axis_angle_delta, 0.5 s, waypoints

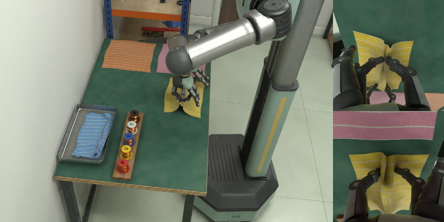R 301 -81 20, -1 -1 -100, -99 12 1, 27, tips 0 -24 145, 23 103 129, 0 21 146, -23 102 130. L 343 82 61, 1 0 -100, 99 -13 1, 0, tips 0 1 144, 23 -78 145, 0 -17 145, -23 -79 145. Base. Camera 509 1373 1294, -6 -70 -71, -100 4 4

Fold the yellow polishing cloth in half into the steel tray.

right position: 0.0 0.0 0.0; gripper: 1.0; thumb: 0.0 0.9 0.0; index: 0.0 0.0 0.0; middle: 0.0 -0.9 0.0; ring: 0.0 0.1 -0.1
left position: 0.0 0.0 0.0; gripper: 0.0; thumb: 0.0 -1.2 -0.6; index: 0.0 0.0 0.0; middle: 0.0 1.4 -0.5; ring: 0.0 0.0 0.0
base: 0.0 0.0 0.0
